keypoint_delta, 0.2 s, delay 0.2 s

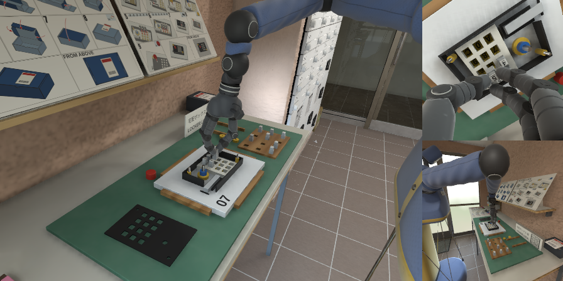R 39 425 775, -14 99 -4, -89 -15 -43, 1, tips 0 -14 176, 15 14 178, -15 6 178. Base. Camera 522, 3 46 89, 100 -6 0

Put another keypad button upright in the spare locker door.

R500504499495499498503500502t500501499i500498499m500500500 B500500500
